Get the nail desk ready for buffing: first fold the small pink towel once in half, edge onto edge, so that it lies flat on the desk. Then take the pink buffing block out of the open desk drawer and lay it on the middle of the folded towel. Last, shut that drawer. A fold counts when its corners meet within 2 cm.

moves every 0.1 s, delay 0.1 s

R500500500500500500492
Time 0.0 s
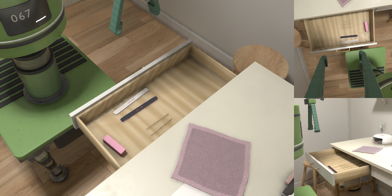C552 R492637441500600500425500434140e458464445

R505502495500499500500
R511504487500498500477
R519508478500496500500
R526511471500495500466
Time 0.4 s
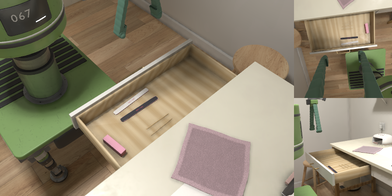C552 R497639435500600500427500431126e461467441

R531512465500494500500
R532513462499493500466
R533514461499493499500
R534514461499493499466
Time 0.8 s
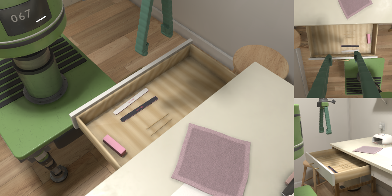C552 R511645419499600501435500424090e468477431

R535514460499493499500
R535514461499493499467
R534514461499493499500
R534514461499493499481
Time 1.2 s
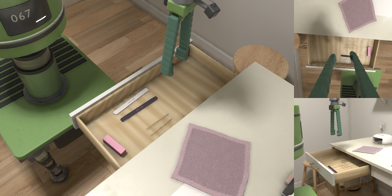C552 R525650404499600501442500418058e473486423

R534514461499493499500
R534514461499493498500
R534514462499493498500
R534515462499493499500
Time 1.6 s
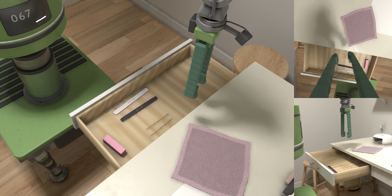C552 R541657385499600501453500412044e480506412

R533518463499493499500
R531522465499493498500
R525525472499494498500
R518527480499495498500
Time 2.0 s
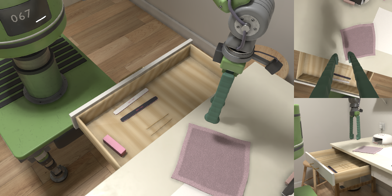C552 R553665371499600501461501408044e483524406

R513527487
R507523493499499499500
R503515498
R502507500
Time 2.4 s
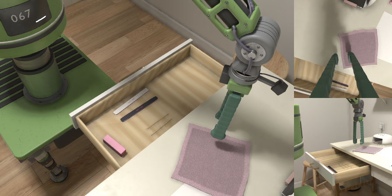C552 R557676366499600501465500406044e484545404

R501501500499500499500
hold
hold
R501505500
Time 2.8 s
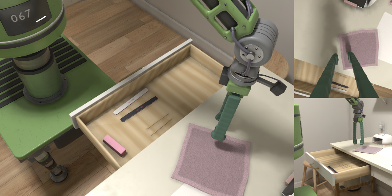C552 R558676366500600500465500406044e484544404

R502513499
R502518499
R502519499
R501517499
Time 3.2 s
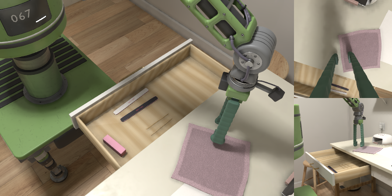C552 R558683366499600500465500406044e484553404

R500514499
R500508499
hold
R500504500
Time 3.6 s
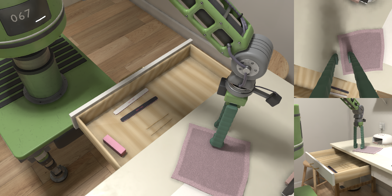C552 R559686365500600500465500406044e484557404

hold
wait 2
R500502501501500500460
R500502500501500500460
R500502500501500500460
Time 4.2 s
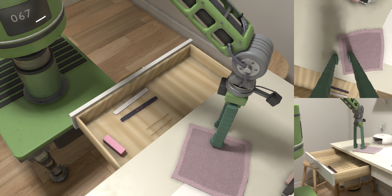C552 R559686365499600500464499407044e484557405

hold
hold
R499502501500499499460
R499502501500499499465
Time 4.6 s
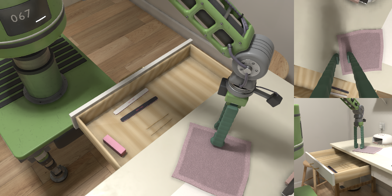C552 R559686365500600500465500407031e484558404

R499502502501500500500
R500503501
hold
hold
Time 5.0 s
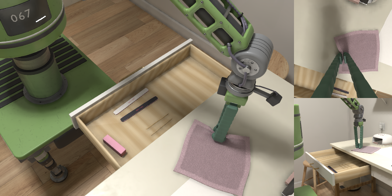C552 R559685365500600500465500406002e484556404

hold
hold
hold
hold
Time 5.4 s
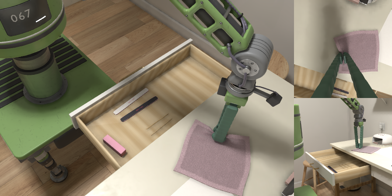C552 R559685365500600500465500406001e484556404

R498499500
R497492498
R496484493
R496476487499500499500
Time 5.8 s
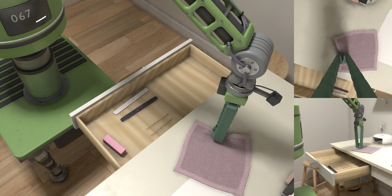C552 R558682364500600500465500406001e484551403

R493476482
R491478479
R490484476500500500500
R490489474499500500500
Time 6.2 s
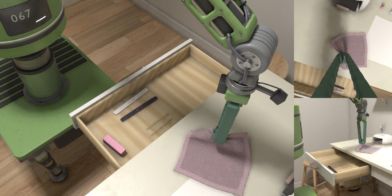C552 R555673356502600499465500406001e482543400

R490497473499500499500
R490505473
R490513476499500500500
R492518480
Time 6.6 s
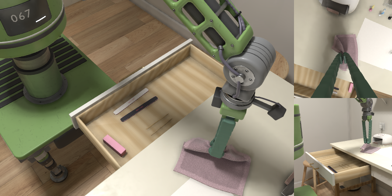C552 R550674343502600498465499406001e478546393

R495518485
R496516489
R498510493
R500504497499500499500
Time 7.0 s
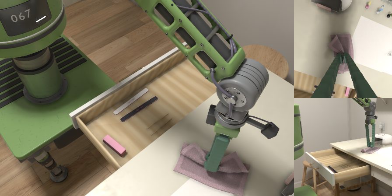C552 R548680338502600498465499406001e475557391

hold
hold
hold
R500500500500500500540
R500500500500500500540
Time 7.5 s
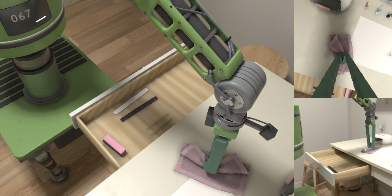C552 R548681338503600498465499406001e476555391

R500500500500500500540
R500500500500500500540
R500500500500500500540
R500500500500500500539
hold
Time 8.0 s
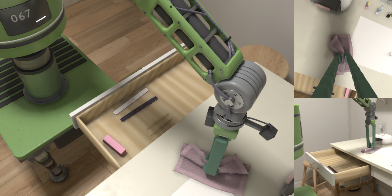C552 R548681338503600498465499406016e476555391

hold
hold
hold
hold
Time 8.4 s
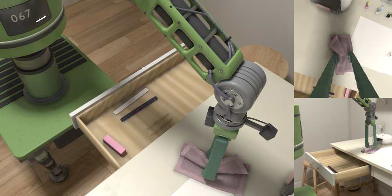C552 R548681338503600498465499406044e476555391

R498500496
R496500489499501499500
R494500483498500497500
R492500479497500497500
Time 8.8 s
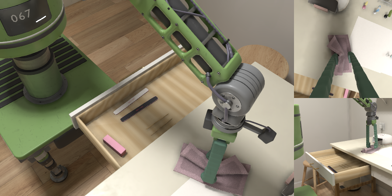C552 R546681334505600496465498406044e474554389

R492497479498500498500
R493493483499500498500
R495486487499500499500
R496481492
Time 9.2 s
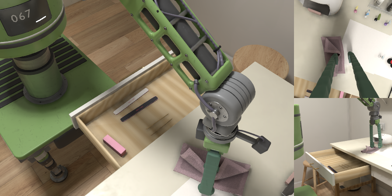C552 R544678327508600494464497407044e472551386

R496480498500499501500
R494481504500496502500
R488486512499493504500
R482494518499490505500
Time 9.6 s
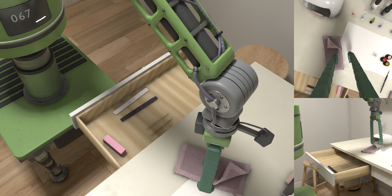C552 R541670326507600494468496405044e472541385

R477500522499487506500
R474502524499486507512
R474502525499486507500
R474502525499486507526
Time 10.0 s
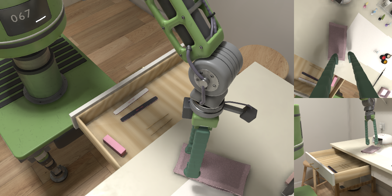C552 R530670338499600491491491401044e473525389

R474502525500486507500
R474502525500486507539
R474503525499486507500
R474502525499486507540
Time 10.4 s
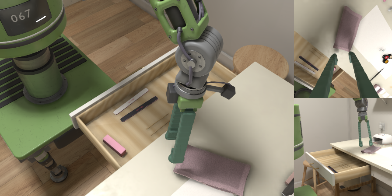C552 R519671347492599489511490401056e473518393

R474502524499486507537
R474502524499486507540
R474502525499486507533
R474502525500487507528
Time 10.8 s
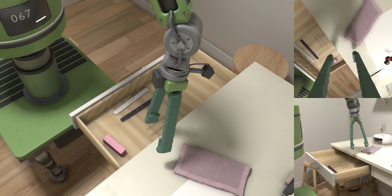C552 R508672358486598484533490406091e475511399

R474502524500487507500
R474502524499486507500
R474504524499486507500
R474507522499486507500
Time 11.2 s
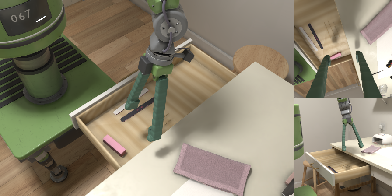C552 R495673371480596479555493417115e477506407

R474512518499486507500
R474518515499486507500
R477525508499488506500
R481530502499490505500
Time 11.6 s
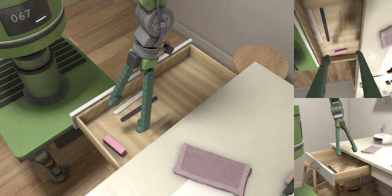C552 R484681377476593472572498430115e481511410

R484532496500494503500
R488532493500497501500
R491528491
R494522493500500500500
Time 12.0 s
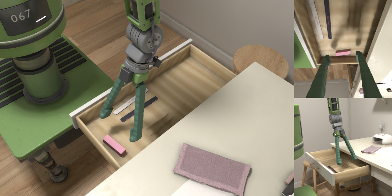C552 R479693375475592470576500435115e483521408

R497514496
R499506498
hold
R500499500
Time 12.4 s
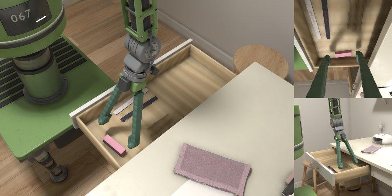C552 R477698373474592471576500435115e483527405

hold
hold
R498508496503500497497
R495516492506501494497
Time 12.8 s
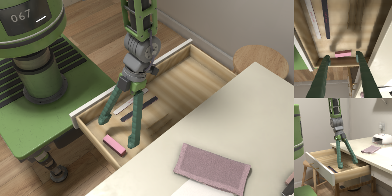C552 R478699373475592471576500435115e483527405

R493521490506501495500
R495521492503500497497
R497518495
R498513496
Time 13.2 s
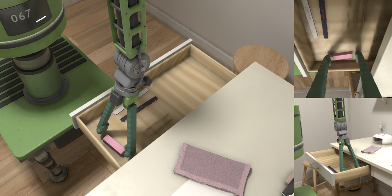C552 R475708369480595478576500434112e479532396

R498507498500500500500
R500502499
hold
R500500500500500500474
hold
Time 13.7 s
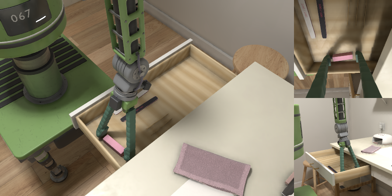C552 R474710368480595478576500434112e478536395

hold
hold
hold
hold
hold
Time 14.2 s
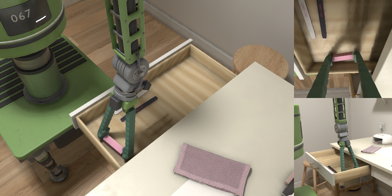C552 R474710368480595478576500434093e478536395

hold
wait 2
R500499500
R500492500
R500484500
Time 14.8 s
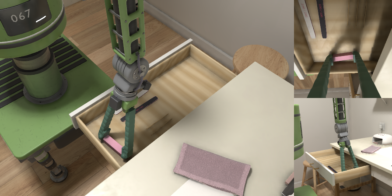C552 R474710368480595478576500434089e478536395

R500478500
R499477500
R500478500
R500482500
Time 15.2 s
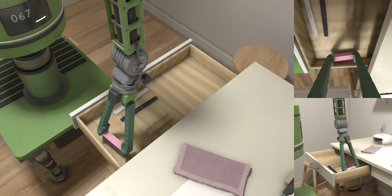C552 R474700368481596478576500434089e477525396

R499490500
R499497500
hold
hold
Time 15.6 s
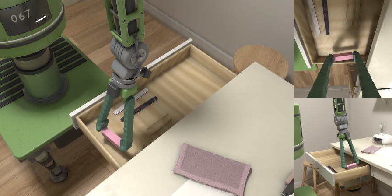C552 R474696368480595478576500434089e477522396

R501490500
R501478500
R500467501
R500461500
